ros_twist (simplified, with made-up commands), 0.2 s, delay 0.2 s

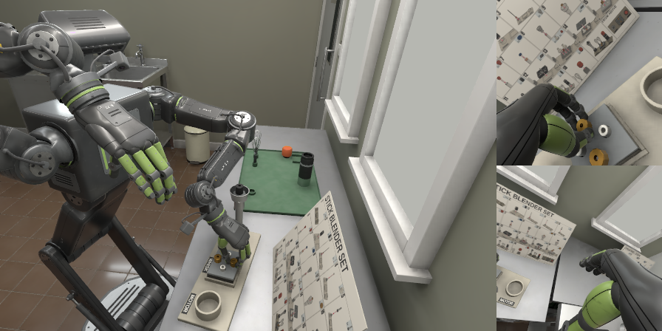R 391 -242 444, 0 0 -100, 100 0 0, 96, tips 15 -12 123, 21 106 124, 4 106 125, -13 107 122, -28 104 102. L 463 -23 58, 0 2 -100, -100 -2 0, 9, tips 22 -34 123, 24 -62 125, 4 -55 124, -10 -43 56, -22 -42 51. Base. Camera 708 -552 721, -32 80 -51, 92 39 3

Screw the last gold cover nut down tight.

right_twist: {linear: {x: 0.002, y: 0.000, z: -0.001}, angular: {x: 0.00, y: 0.00, z: 0.00}}
right_gripper: {position: 0.096}
right_thumb: {thumb_x: 0.000, thumb_y: 0.000, thumb_z: 0.000}
right_index: {index_x: 0.000, index_y: 0.000, index_z: 0.000}
right_middle: {middle_x: 0.000, middle_y: 0.000, middle_z: 0.000}
right_ring: {ring_x: 0.000, ring_y: 0.000, ring_z: 0.000}
right_little: {little_x: 0.000, little_y: 0.000, little_z: 0.000}
left_twist: {linear: {x: -0.002, y: 0.000, z: -0.001}, angular: {x: 0.01, y: 0.01, z: -0.71}}
left_gripper: {position: 0.000}
left_thumb: {thumb_x: -0.005, thumb_y: 0.000, thumb_z: -0.002}
left_index: {index_x: 0.000, index_y: 0.000, index_z: 0.000}
left_middle: {middle_x: 0.000, middle_y: 0.000, middle_z: 0.000}
left_ring: {ring_x: 0.000, ring_y: 0.000, ring_z: 0.000}
left_little: {little_x: 0.000, little_y: 0.000, little_z: 0.000}
cmd_vel: {linear: {x: 0.000, y: 0.000}, angular: {z: 0.00}}
